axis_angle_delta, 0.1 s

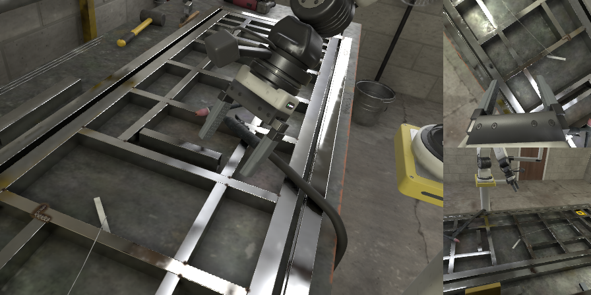R 422 192 1060, 29 44 -85, 89 -45 7, 65. Camera 350 510 1318, 19 -76 -62, -93 -34 13

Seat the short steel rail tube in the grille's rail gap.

position: 2.1 -3.7 -2.1; rotation: 0.02 0.25 -0.97 9.8
